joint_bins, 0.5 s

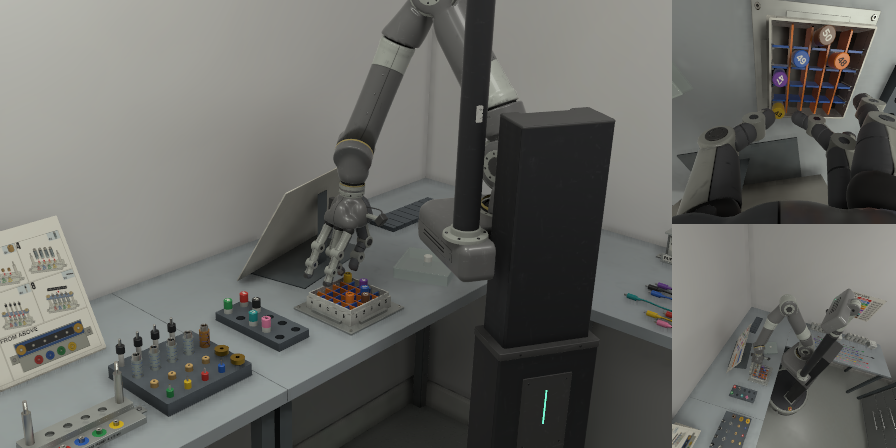R joints -29 28 21 136 -28 21 -58, 300 288 85, -2 6 -100, -51 86 6, 21, tips 0 -24 175, 30 98 175, 0 21 178, -30 99 175. Torso joints 857. Camera -1583 871 976, 89 -26 -37, -28 -96 1

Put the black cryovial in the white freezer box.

80 128 131 114 131 141 168 45 128 126 129 128 140 119 128 130 128 128 141 118 128
